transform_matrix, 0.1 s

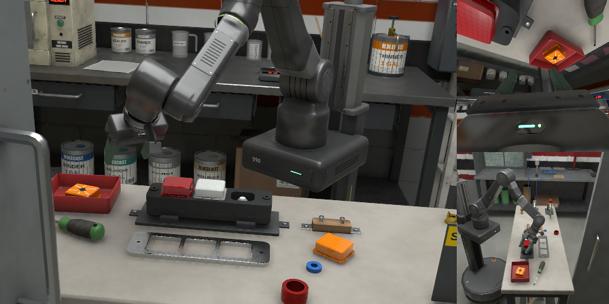R 610 -108 127, -19 -54 -82, 94 -35 0, 72. Base. Camera 1318 695 546, -75 -56 -36, -62 79 5
matrix: 0.287 0.938 -0.195 0.610 0.770 -0.347 -0.536 -0.108 -0.571 0.004 -0.821 0.127; gripper: 0.072
base: 0.000 0.000 0.000

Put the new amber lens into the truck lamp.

matrix: 0.518 0.774 -0.365 0.590 0.630 -0.633 -0.449 -0.062 -0.578 0.003 -0.816 0.126
